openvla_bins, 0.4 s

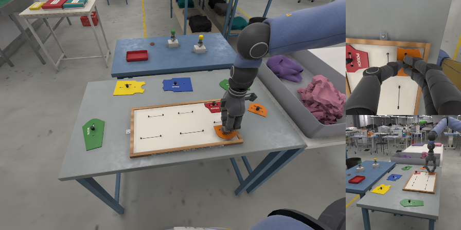R 227 42 699, 4 67 74, 14 73 -66, 0, tips 0 -12 176, 15 10 178, -15 11 178. Base. Camera 606, 0 -66 -75

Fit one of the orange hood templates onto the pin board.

128 132 133 128 128 128 1 128 128 128 128 128 128 128 128 128 128 128 128
